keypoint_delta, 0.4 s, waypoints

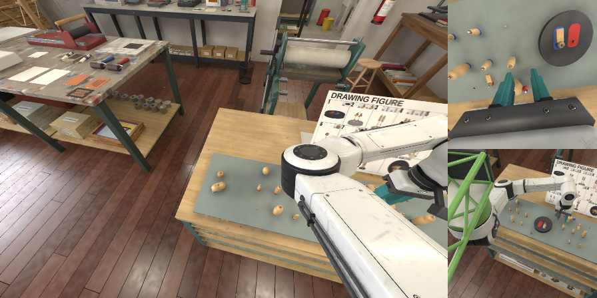R 495 471 175, 0 100 0, -98 0 21, 33. Base. Camera 1422, 0 79 62, 100 0 0

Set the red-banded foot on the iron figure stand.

R605527517502500503502500501 B500500500
